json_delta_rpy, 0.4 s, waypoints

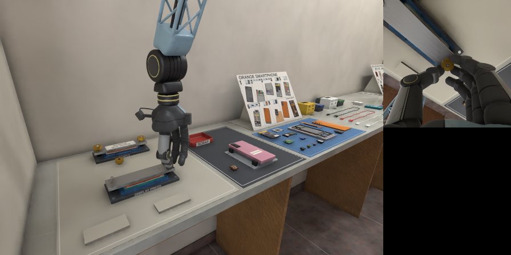R 722 -21 58, 0 0 -100, 49 -87 0, 12, tips 0 -18 174, 30 15 177, 0 17 177, -30 7 174. Base. Camera 278 323 358, 68 -66 -33, -70 -71 -1

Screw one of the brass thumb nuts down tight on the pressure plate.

{"arm": {"position": {"x": 1.7, "y": 10.9, "z": 1.7}, "rotation": {"roll": -0.2, "pitch": -0.1, "yaw": -54.1}, "grip": 0.00, "thumb": {"thumb_x": 0.0, "thumb_y": 17.6, "thumb_z": -8.4}, "index": {"index_x": 0.0, "index_y": -8.9, "index_z": -3.0}, "middle": {"middle_x": 0.0, "middle_y": -11.4, "middle_z": -4.2}, "ring": {"ring_x": 0.0, "ring_y": -0.3, "ring_z": -0.2}}, "base": {"forward": 0.2, "left": 0.0, "turn_left": -0.1}}
